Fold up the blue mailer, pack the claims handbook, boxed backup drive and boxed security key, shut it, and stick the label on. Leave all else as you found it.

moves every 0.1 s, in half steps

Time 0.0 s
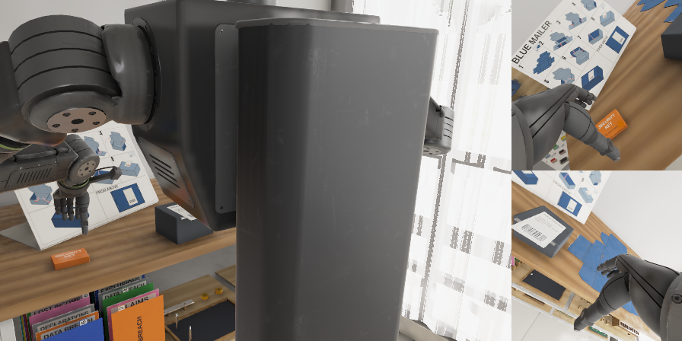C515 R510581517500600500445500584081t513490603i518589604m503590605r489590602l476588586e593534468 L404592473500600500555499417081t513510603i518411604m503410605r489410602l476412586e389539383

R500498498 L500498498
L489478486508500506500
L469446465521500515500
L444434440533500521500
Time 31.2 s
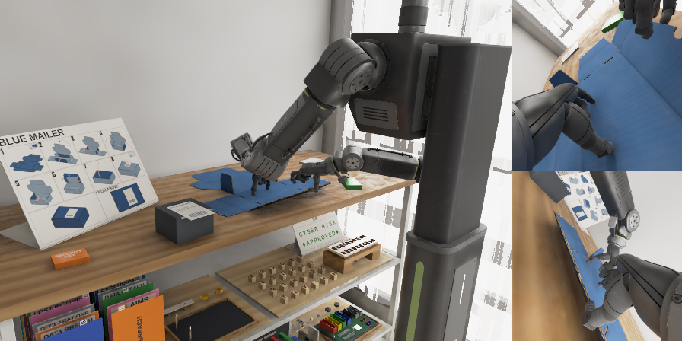C515 R542605589466589529409461511029t513511591i513568591m505537562r492534555l482533550e652578562 L509615604500600500444500417050t508503603i511417604m505463563r492466555l483467550e510563515

R466480555475500479500t496505498
R468488561469500473500 Lt504496501i503508501
R469500565467500473500 Lt505496501
R467508569469498475500t497502499 Li503508501
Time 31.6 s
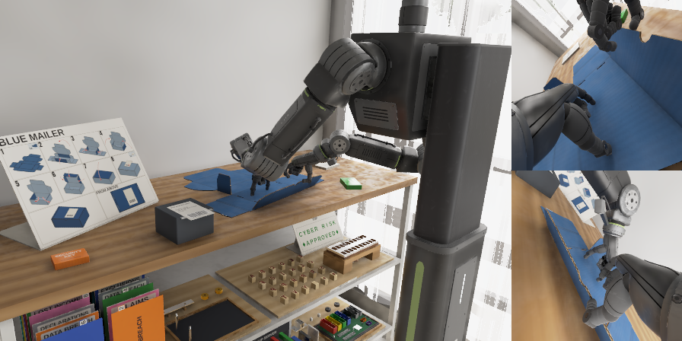C515 R538603598479597513404477517026t512513590i513568591m505537562r492534555l482533550e643577577 L509615604500600501444500417048t505502603i511419604m505463563r492466555l483467550e510563515

R467518569475498479500 Lt508496501
R467526567479498483500 Lt509496501i504507501
R468524557486500489500t498500500 Lt510496501
R474520545492500494500 Lt510495501i503506502
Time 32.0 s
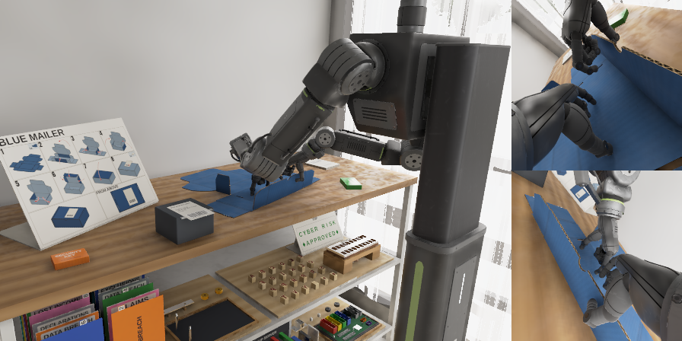C515 R533607608489599501402489518027t512513590i513568591m505537562r492534555l482533550e633574587 L509615604500600501443500418049t506502603i513419604m505463563r492466555l483467550e510563515

R483512529t498499500 Lt510495501
R498498512 Lt511494501
R520474495 L504522494498500500500t511494501
R541448484t498500500e536500495 Lt512494501i502507501
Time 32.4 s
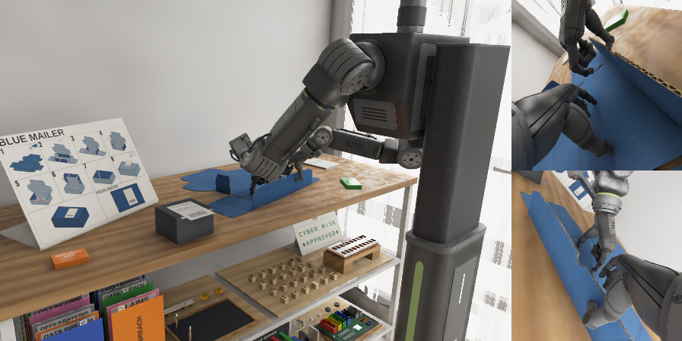C515 R534606609490599501402490518028t512511590i513568591m505537562r492534555l482533550e632573589 L509615604500600501443501418048t508502603i514419605m505463563r492466555l483467550e510563515

R553430476
R565426479500500502500 Lt511493501i500506501
R584442489496504504500 Lt511492501
R604464502492506506500t501500500 Lt512492501
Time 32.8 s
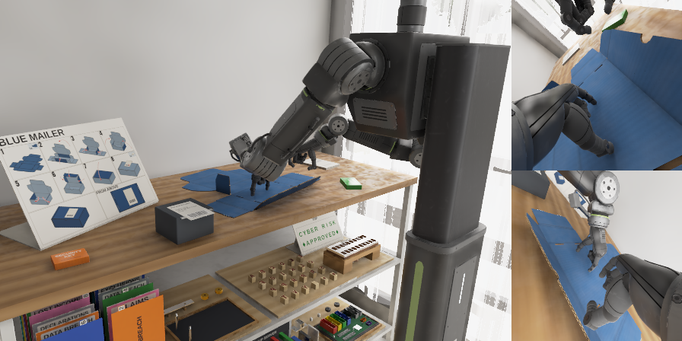C515 R546594606488599500403488520028t511511590i513568591m505537562r492534555l482533550e642572588 L509615604500600501443501418048t508502603i513419605m505463563r492466555l483467550e510563515

R618490513490508510500t502500500 Lt512492501
R615512519490508510500 Lt512492501
R591534520492506508500
R559542518494506506500 Li501506500
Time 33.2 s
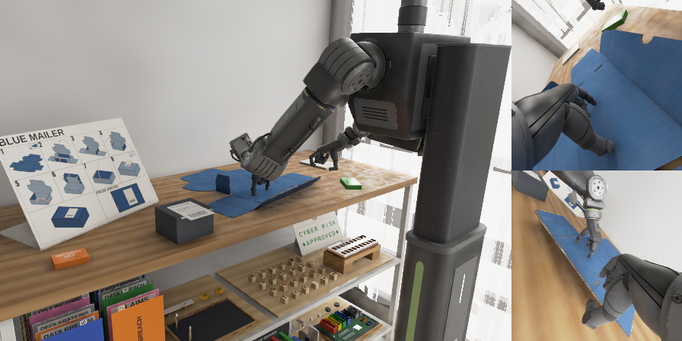C515 R564597609482598495405484525028t513511591i513568591m505537562r492534555l482533550e663566586 L509615604500600501443501418047t510501604i513420605m505463563r492466555l483467550e510563515

R530532511 Lt511492501i501505500
R510514504498502502500
R502504500 Lt511491501
hold
R500500500
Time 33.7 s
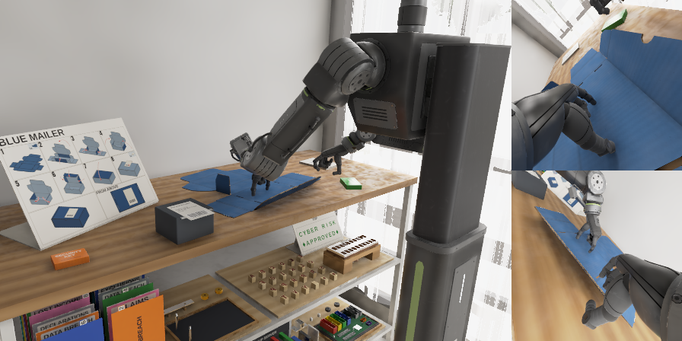C515 R566600610481598494405483526028t513511591i513568591m505537562r492534555l482533550e667565585 L509615604499600501443500418048t511502604i513420604m505463563r492466555l483467550e510563515

R500498490
R500488460504502502500
R499480428506506504500 L504522492498500498500i500504502
R492480406508508506500 L506522490498502498500
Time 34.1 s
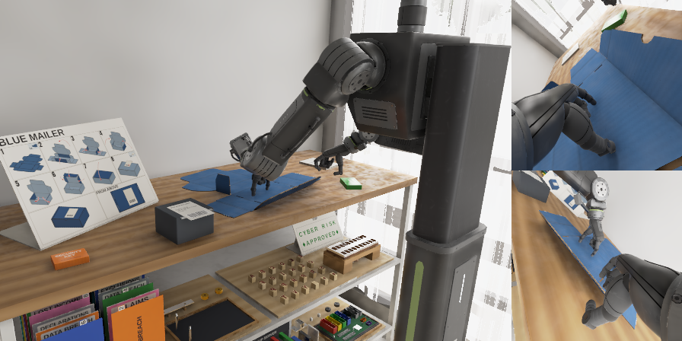C515 R566597602479598497406481528028t513511591i513568591m505537562r492534555l482533550e668566581 L509615604500600501442500418047t512501604i512420605m505463563r492466555l483467550e510563515

R484486399508510508500 L508522488496504496500t510491501
R474496401508508508500 L513522486494508494500
R468504403508508508500 L517522485494510492500
R464510403508508508500 L519522483494512492500t509492501i504504501
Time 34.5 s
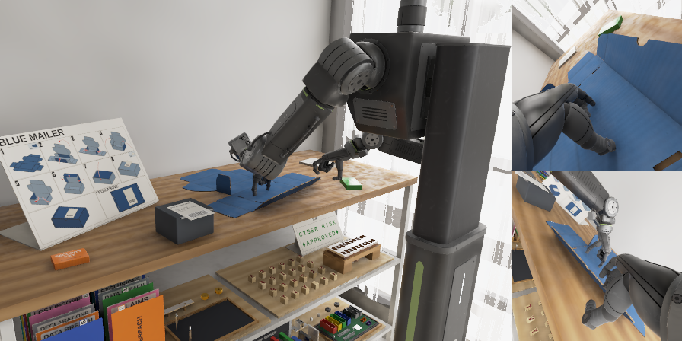C515 R561597585475597503408475532028t513511591i513568591m505537562r492534555l482533550e666572564 L510615603502600499438500421047t511501604i510420605m505463563r492466555l483467550e510562516

R460516404508510508500 L521522483492512492500i504504500
R458526408510508506500 L521522483492514492500t510492501i505504500
R455538418510508506500e466506403 L521522483492514492500
R457556434510508506500e472504439 L521522485494512492500t509491501
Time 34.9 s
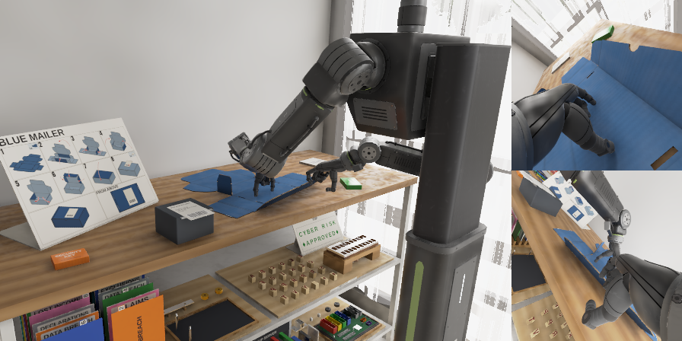C515 R553602571471595510411470535028t513511591i513568591m505537562r492534555l482533550e660574544 L513615602505600495432500427047t509501604i513420604m505463563r492466555l483467550e510561518

R462560452508508506500e477504469 L519522485494510494500e498498504
R477544473 L519520487494508494500e496496502
L517520487494508494500i502503501e494494504
R498506498500500502500 L517520487494510494500e496494506
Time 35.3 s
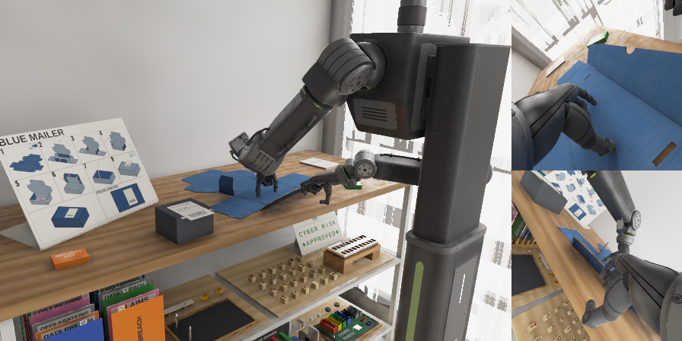C515 R549609566469594513413466537028t513511591i513568591m505537562r492534555l482533550e657575540 L515615600507599492428500431048t513502604i513420604m505463563r492466555l483467550e508560519

L515520487494508494500i502502501e498496506
Le500500504
L510520490496502496500t506490501
hold
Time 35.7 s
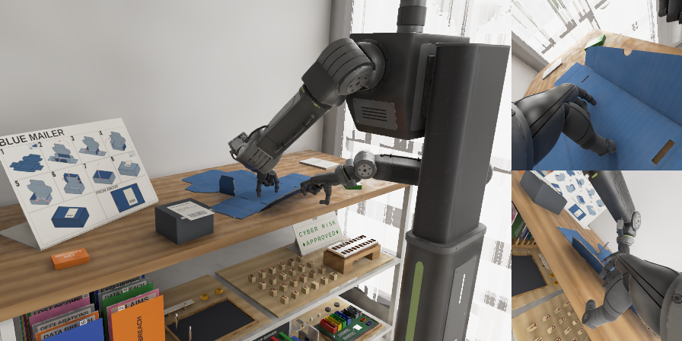C515 R549609566469594513413466536028t513511591i513568591m505537562r492534555l482533550e657575540 L515615600508599490426500433048t512502604i513420604m505463563r492466555l483467550e507559520

hold
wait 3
R504498498 Li502502501
Lt506490501
hold
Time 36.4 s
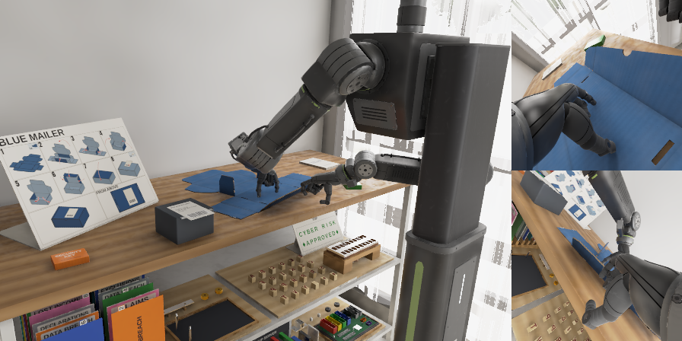C515 R549609566469594513413466536028t513511591i513568591m505537562r492534555l482533550e657575540 L516615600509599490426500433048t511502604i512420605m505463563r492466555l483467550e507559520

Li503501501
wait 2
R503478526498500496500 L506516494502500494500
R506456550496500494500 L502512494506500490500t506490501
R509450576496498492500 L500508496511500484500
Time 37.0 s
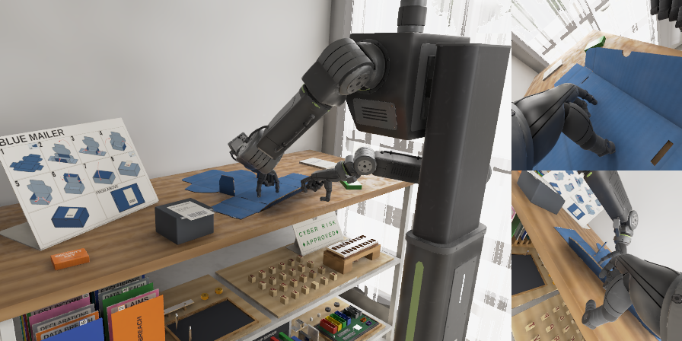C515 R550606569470595512413468537028t513511591i513568591m505537562r492534555l482533550e657575544 L516614600510599491426501433048t510502604i515420606m505463563r492466555l483467550e507559519

R511460588496498490500 L498504498515500483500i498499500
R510476598496498490500 L498500500515500481500i497499499
R510488600496498490500 L500500500515500483500t504489501
R512498603496500490500 L502502498511500486500i499499499
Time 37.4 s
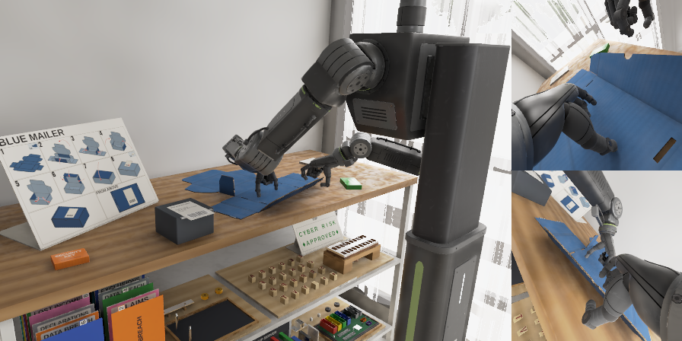C515 R552601585476597510411474536028t513511591i513568591m505537562r492534555l482533550e656576560 L515613600518598498426512434048t514502604i513420605m505463563r492466555l483467550e507560518

R512508603496500490500 L504504498t501489501
R512526597496500490500
R511540586496500492500 Lt499491500
R514548559496500492500
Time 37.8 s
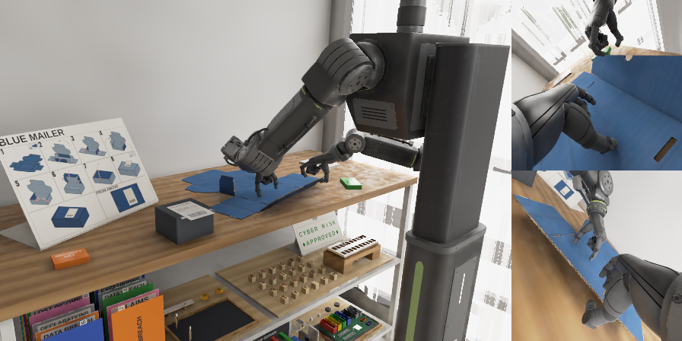C515 R554604602482598507409480537028t513511591i513568591m505537562r492534555l482533550e655574574 L515613600520598500426515434046t515500604i513419605m505463563r492466555l483467550e507560518

R517546529 Lt498491500
R520532497
R521518477
R517506467 Lt498492501
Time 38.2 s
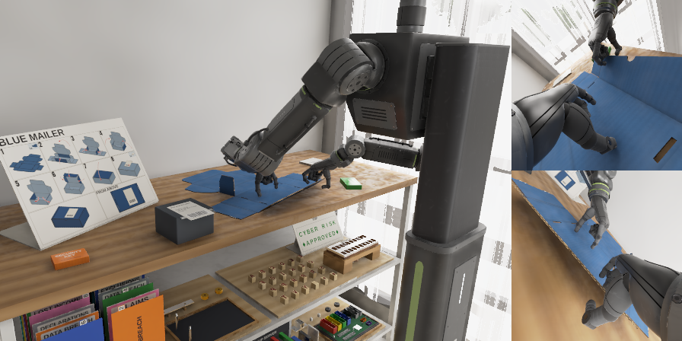C515 R557610604484598506409483537028t513511591i513568591m505537562r492534555l482533550e658573574 L515613600521598500426516434045t514499604i513419605m505463563r492466555l483467550e507560518

R513502462
R510500460500502500500
R510500460
R508500460i500499500 Lt498493500
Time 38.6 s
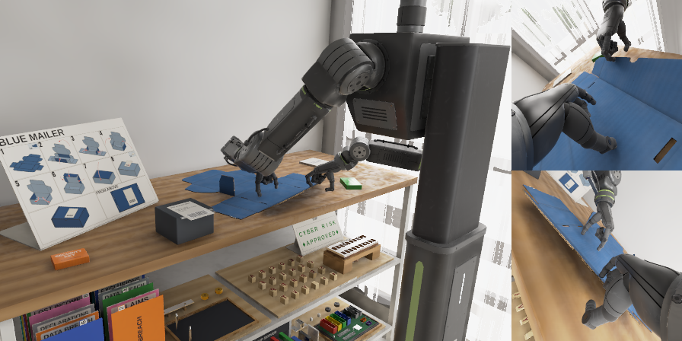C515 R559610598484598506409482538029t513511591i513569591m505537562r492534555l482533550e660574569 L515613600521598500426516434045t514499604i513419605m505463563r492466555l483467550e507560518

R507500462
R505500474
R501498486
R488476496500502500500 L506510500498500502500t498493501
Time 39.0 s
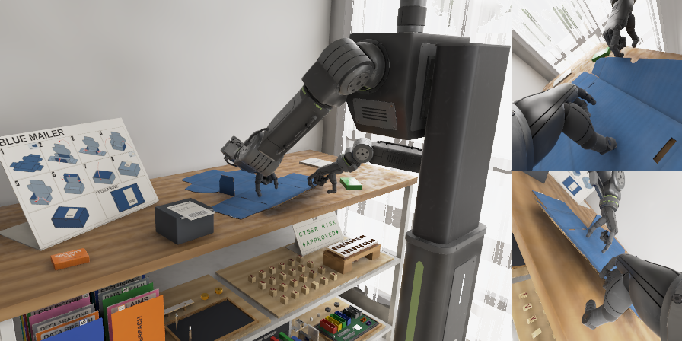C515 R560610593484598507409482538028t513511591i513568591m505537562r492534555l482533550e661574565 L515613600521598500427516434045t514499604i513419605m505463563r492466555l483467550e507560518

R476456495 L506514500494500506500
R471444471502500506500 L506518500492500508500
R470450443504500510500 L504520500490500510500t498493501
R471468419506500512500 L506522500490500510500
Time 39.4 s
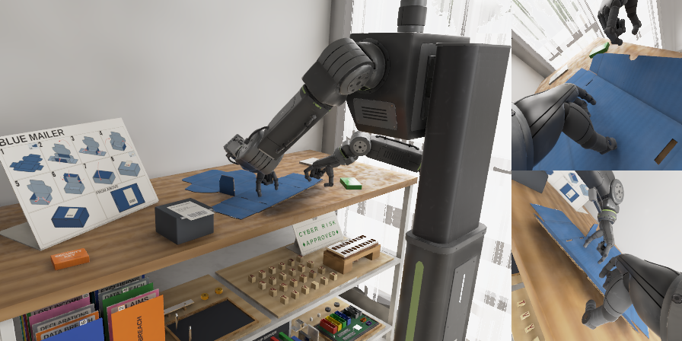C515 R555602588481598508410480538028t513511591i513568591m505537562r492534555l482533550e657576562 L515614600515599495426508433046t514500604i513419604m505463563r492466555l483467550e507559519

R468488407505500514500 L504524498490500510500
R466510407505500514500 L504526498492500508500
R465530415505500514500 L502528498492500508500e502496510
R472544439506500512500e498496454 Le500496506
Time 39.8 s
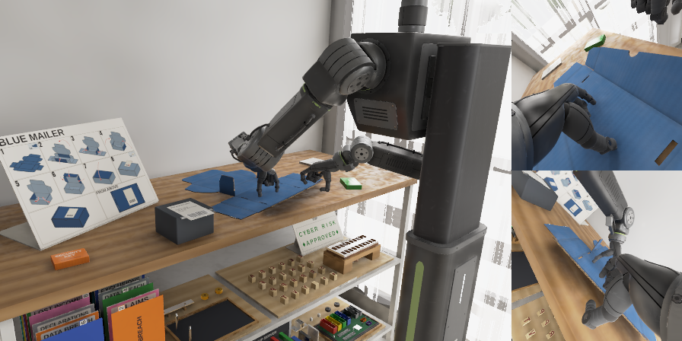C515 R549603573473596511412471538028t513511591i513568591m505537562r492534555l482533550e654577548 L516615601508599489426498433046t514500604i513418604m505463563r492466555l483467550e507558522

R479550463504498510500e502498488
R490536488502498508500e506500506 L502526498i500502501
R496520498e504500506
Re502500504
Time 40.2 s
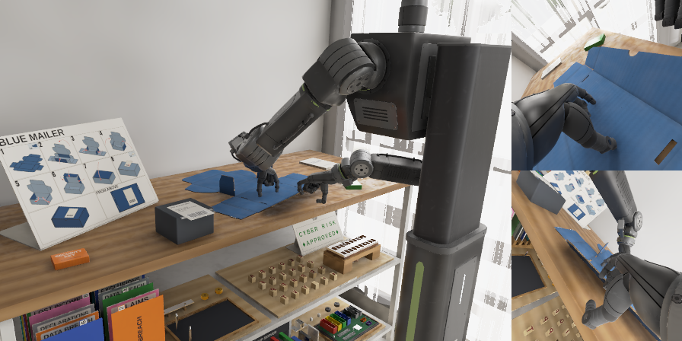C515 R547609568468594513413466536028t513511591i513568591m505537562r492534555l482533550e655576546 L515614601508599489426498433046t514499604i513418604m505463563r492466555l483467550e507557522

Li500502501
hold
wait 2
R498502506 Li500502500
R496502508 L502526498496500502500
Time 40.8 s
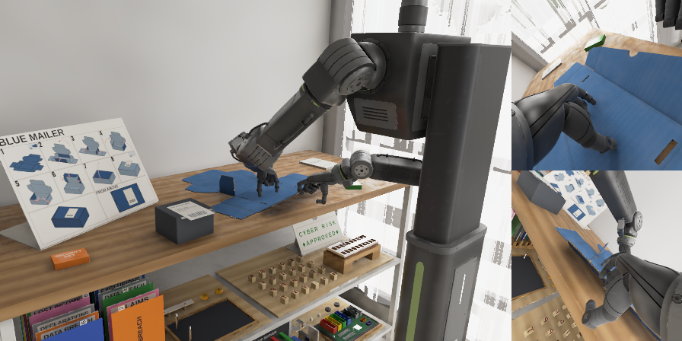C515 R546609568468594513413466536028t513511591i513568591m505537562r492534555l482533550e655576546 L515614601508599489426499433046t514500604i513419605m505463563r492466555l483467550e507557522

Li500503500
Lt498493500
Li500503501
R500500504 L500526496
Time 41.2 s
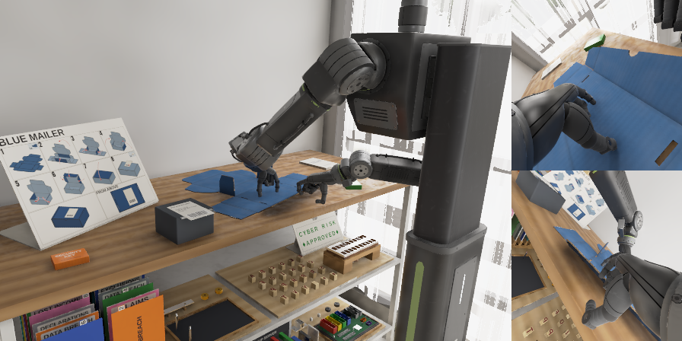C515 R546609568468594513413466536028t513511591i513568591m505537562r492534555l482533550e655577547 L516615601508599489426499433047t514500604i513419604m505463563r492466555l483467550e507557522

hold
R502502508500500498500t500497501i500503501 L502520498
R511502516498494494500 L502502500
R523504527498488490500i500503502 L500484502496496502500i500504501e486492491
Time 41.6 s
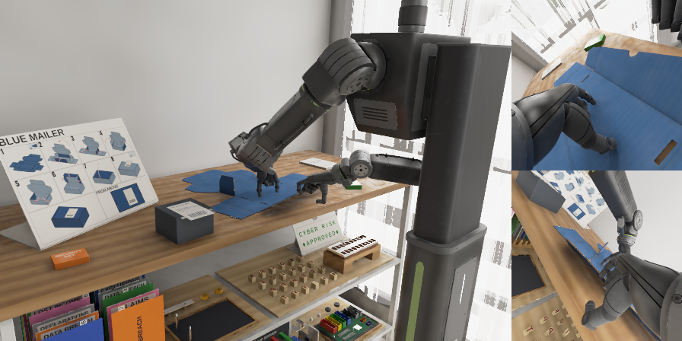C515 R547609569469594513413467536031t513509591i513570592m505537562r492534555l482533550e655577548 L516614600508599489426499433046t513499604i512418604m505463563r492466555l483467550e507557521

R533504533496484488500t500496503i500504503 L492478506500482506500
R537502533496484488500t500496504i500504504 L484474507506466508500t500501501
R537502531496484488500t500495506i500505505 L478482505510456508500t500507500i500498500
R533500527496486488500t500497504i500502503 L474488505512454508500t501508500
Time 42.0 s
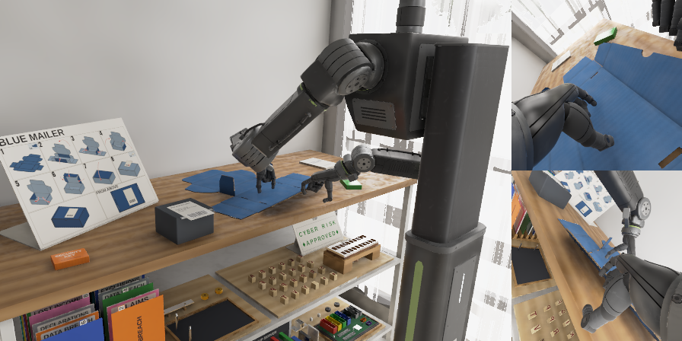C515 R553610575475597508408474528038t513505595i513575597m505537562r492534555l482533550e660575561 L513611602506600492437497422041t512496605i512422605m505463563r492466555l483467550e504558516

R521502521498490492500t500498503i500502503 L472496507512454510500
R512502510498494496500 L474504509510458510500
L482512507508466508500
L490518504506476504500
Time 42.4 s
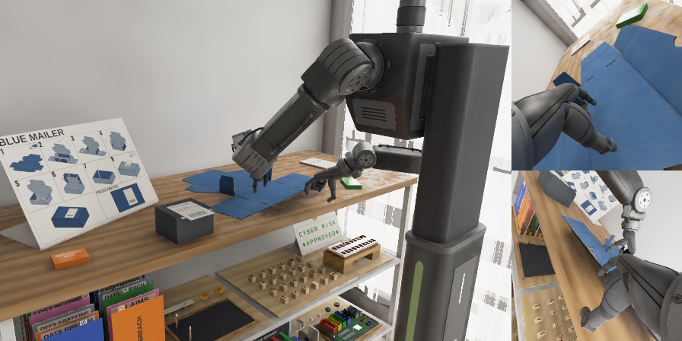C515 R555610578478597506405478524041t513503598i513577600m505537562r492534555l482533550e662573568 L508612604501600498459499409048t513502604i512420605m505463563r492466555l483467550e503560511

L496522500
L498526498
L500526498
L502524498
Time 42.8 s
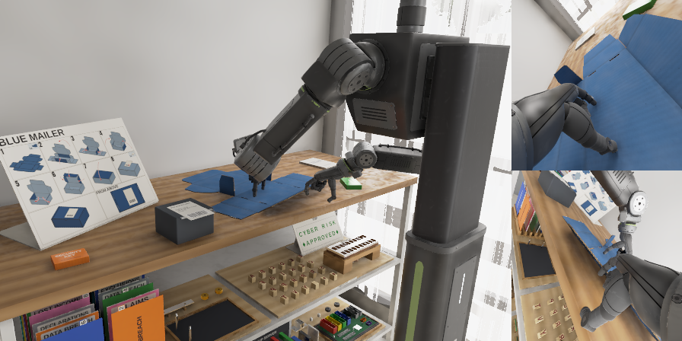C515 R556610577478597506405477523041t513503598i513577600m505537562r492534555l482533550e662573568 L507615604501600500464500407048t513503604i513420605m505463563r492466555l483467550e505561511

Li500499499
hold
Lt500499499i501498499
L498524496t500498500
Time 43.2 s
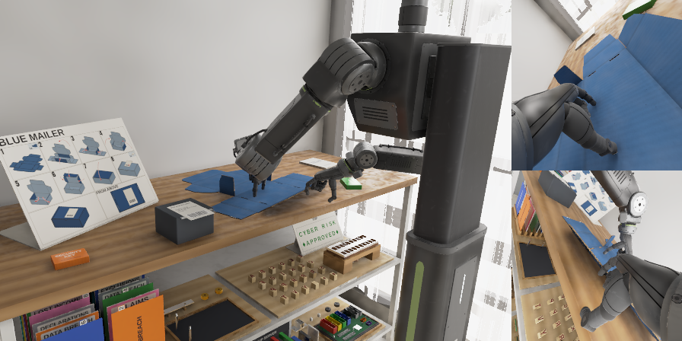C515 R556610577478597506405477523041t513503598i513577600m505537562r492534555l482533550e662573568 L508615605500600500464500407049t512504604i512421604m505463563r492466555l483467550e505561511

Li501497500
hold
Lt500497500
Lt500497500
R498500500 Li501497500
hold
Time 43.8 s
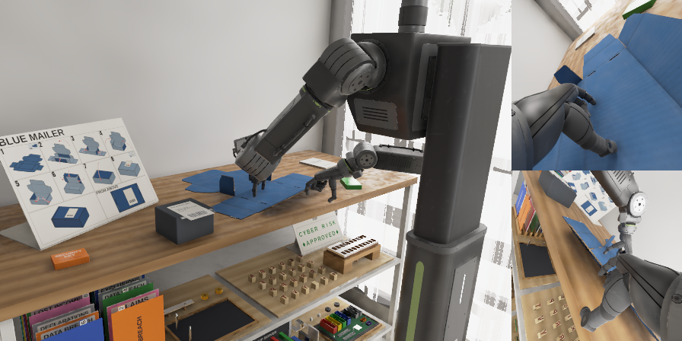C515 R556610577478597506405477523041t513503598i513577600m505537562r492534555l482533550e662573568 L507615604500600500465500406049t513503603i513419604m505463563r492466555l483467550e505561511

L500524498500500500500
Lt500497501
R498502502
hold
hold
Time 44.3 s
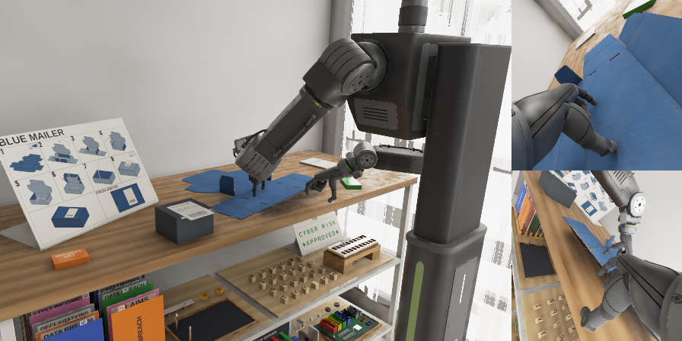C515 R556610577478597506405477523041t513503598i513577600m505537562r492534555l482533550e662573567 L507615604500600501465500406049t513503604i513420605m505463563r492466555l483467550e505561511

R492500508 Li500496500
R483500513
R475498519500500504500 Lt499496500
R471492523502500508500
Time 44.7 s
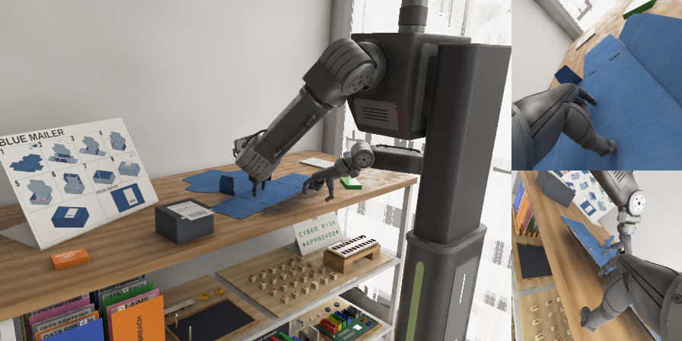C515 R553610579477597506406476523041t513503598i513577600m505537562r492534555l482533550e660574569 L507615604500600501465501406049t513503604i513420605m505463563r492466555l483467550e505561511

R467484525504500512500 Lt499496501
R463480529504500512500 Lt499496501
R457480532503500514500
R452484538502500512500 Li501496499
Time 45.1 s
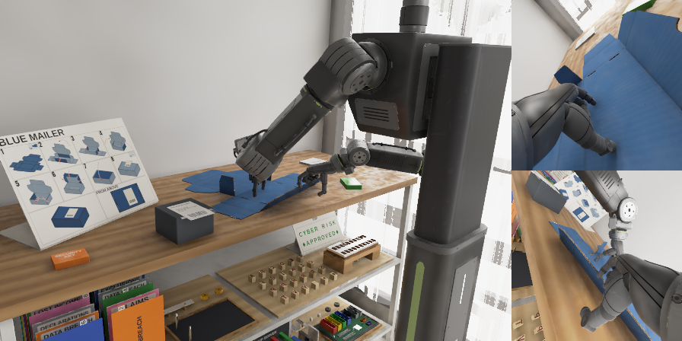C515 R547605583468595508408468522038t513503598i514569599m505537562r492534555l482533550e657575571 L508615604500600500465500406049t512502604i512419605m505463563r492466555l483467550e505561511

R446490544502500510500i498509500
R442500546502500508500i497511500 Lt501496500
R438508546502500506500i497510500 Li501499500
R442510540 Li500499500
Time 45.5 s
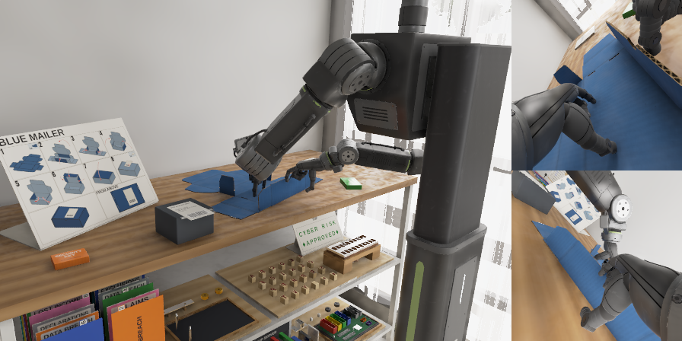C515 R538605590463593509410462521042t513503598i512577599m505537562r492534555l482533550e650576575 L508615604500600500465500406050t513503604i514417604m505463563r492466555l483467550e505561511

R451514536500502502500 Lt501495500
R459516530 Li499501500
R467518525
R475516519i500505500 Li499503500
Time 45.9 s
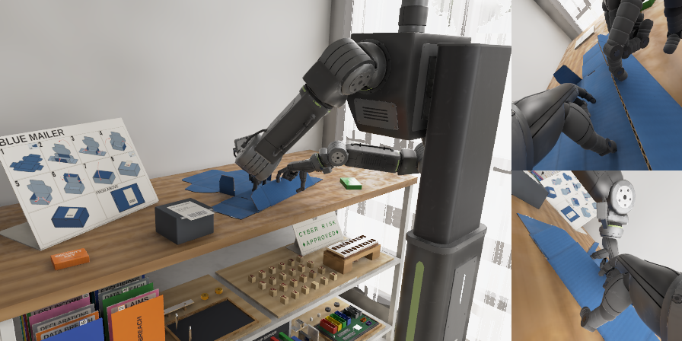C515 R531607595463592509410462522042t513503598i512577599m505537562r492534555l482533550e643576578 L508615604500600499465499407050t513502604i514416604m505463563r492466555l483467550e505561511

R484514511500500500500 Lt500496500i499503501
Ri500504500 Li499504501
Lt499495500i498504501
Li498505501
Lt499495500
Ri501503499 Lt499494500i499506501
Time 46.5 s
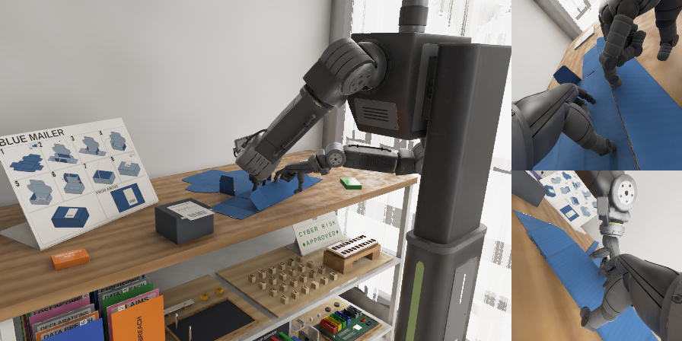C515 R530608595462592510411461522042t513503598i512577599m505537562r492534555l482533550e641576579 L508615604500600500464500407050t512503604i513417604m505463563r492466555l483467550e505561511

R508492496498500496500
R522476489498500494500 Lt500493500i499507501
R535462485496498490500i500502500
R539452487497496486500 Lt500492501i499507501
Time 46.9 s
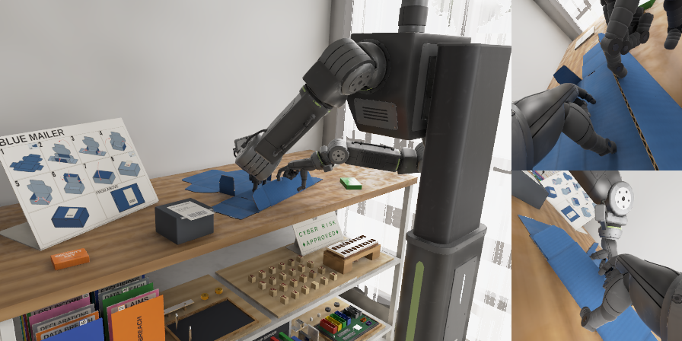C515 R533605594464593509410463522042t513503598i513578599m505537562r492534555l482533550e644576579 L508615604500600500464500407050t512503604i513417604m505463563r492466555l483467550e505561511

R538442499495492478500 Lt500491500i499508501
R534432513493484470500i500501501
R521430533495476470500i500498500 Lt500490500i499509501
R504434550497468474500i500497500 Lt500489500
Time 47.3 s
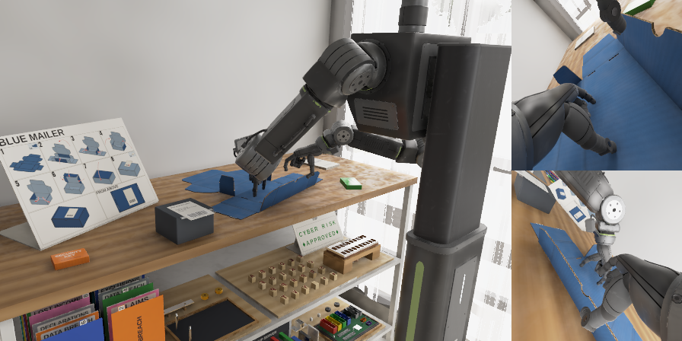C515 R540594595478597504404477516043t513503598i513579599m505537562r492534555l482533550e645571589 L508615604500600500464500407050t512503604i513417604m505463563r492466555l483467550e505561511

R485456567499462480500 L498522498i499510501
R473482581499458486500 L498522498502500498500t500488500
R471518579500458490500 L498518498506500496500i499510501
R475552567500458492500 L500510496512500496500t500489500i500510501
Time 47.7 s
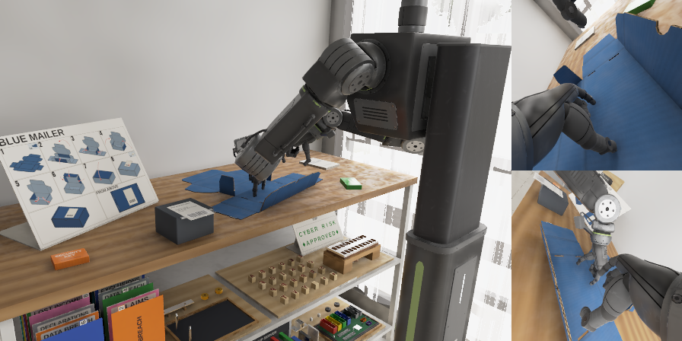C515 R537590607487599500401487492041t513503598i513577599m505537562r492534555l482533550e638562605 L507615604500600500464500407048t513502604i512420604m505463563r492466555l483467550e505561511

R482580545500458492500 L500506494516500495500
R489592530500458494500 L502500494518500493500i500502500
R497594516502460494500 L502496496520500493500i500495500
R502592506502462494500 L504494498520500493500i500493499
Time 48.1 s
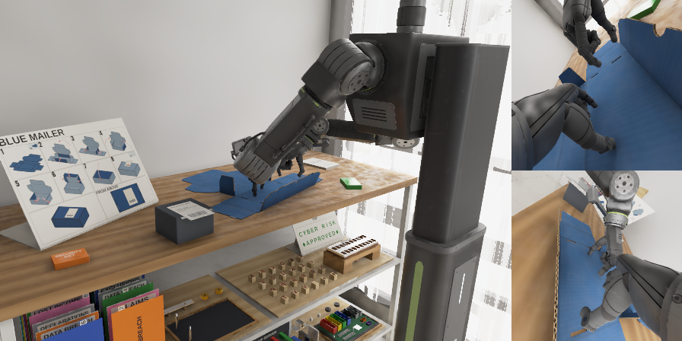C515 R534605613492600497406491468041t513503598i513577599m505537562r492534555l482533550e631560608 L507614604503600508465508407041t513498604i512426605m505463563r492466555l483467550e504563507

R504568502502472496500 L504494498516500495500i501494499
L504496496i501496500
R502512498
hold
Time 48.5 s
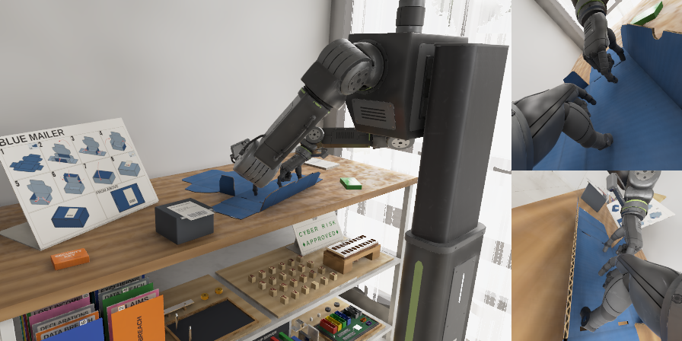C515 R535613614494600497410493456041t513503598i513577599m505537562r492534555l482533550e627560607 L508613604505599514465515407038t512492604i513419605m505463563r492466555l483467550e505564504

Lt500506501
Lt500510500
Lt500510500
R502498496 Lt500509499
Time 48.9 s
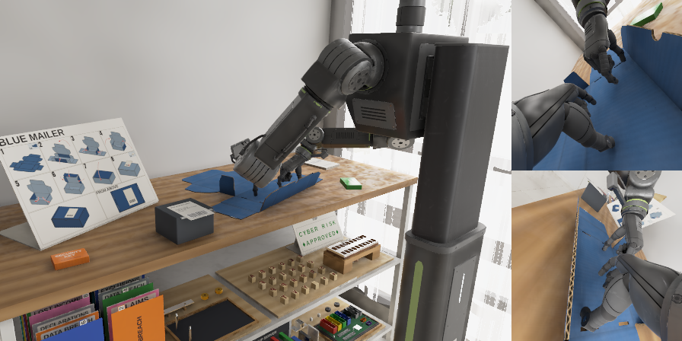C515 R535613614494600497410493456041t513503598i513577599m505537562r492534555l482533550e627560607 L508613604506599514465516408044t512498605i513419605m505463563r492466555l483467550e505564504

R504498494 Lt500507499
hold
Lt501505499
hold
